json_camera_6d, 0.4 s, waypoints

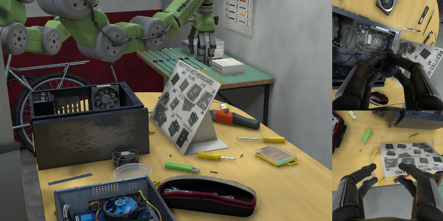R 122 -201 1652, -4 88 47, -34 -45 82, 49, tips 19 -33 147, 18 32 146, -18 33 147, -18 -33 147. L -250 -250 1904, 23 86 45, 82 -42 38, 0, tips 21 5 144, 18 -6 145, -18 -4 144, -18 6 146. Base. Camera 759, -2 -94 -34
{"right": {"position": [0.122, -0.201, 1.652], "rotation": [-0.940, 0.121, -0.319, -0.338, -0.454, 0.824], "gripper": 0.049, "thumb": [0.019, -0.033, 0.147], "index": [0.018, 0.032, 0.146], "middle": [-0.018, 0.033, 0.147], "ring": [-0.018, -0.033, 0.147]}, "left": {"position": [-0.250, -0.250, 1.904], "rotation": [-0.520, -0.277, 0.808, 0.822, -0.421, 0.384], "gripper": 0.000, "thumb": [0.021, 0.005, 0.144], "index": [0.018, -0.006, 0.145], "middle": [-0.018, -0.004, 0.144], "ring": [-0.018, 0.006, 0.146]}, "base": [0.000, 0.000, 0.000]}

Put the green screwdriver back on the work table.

{"right": {"position": [0.035, -0.234, 1.731], "rotation": [-0.836, 0.072, -0.545, -0.501, -0.506, 0.702], "gripper": 0.049, "thumb": [0.019, -0.033, 0.147], "index": [0.018, 0.033, 0.146], "middle": [-0.018, 0.033, 0.147], "ring": [-0.018, -0.033, 0.147]}, "left": {"position": [-0.147, -0.264, 1.810], "rotation": [-0.160, -0.549, 0.820, 0.906, -0.411, -0.099], "gripper": 0.000, "thumb": [0.018, -0.014, 0.132], "index": [0.018, 0.028, 0.122], "middle": [-0.018, 0.026, 0.123], "ring": [-0.018, -0.028, 0.122]}, "base": [0.000, 0.000, 0.000]}
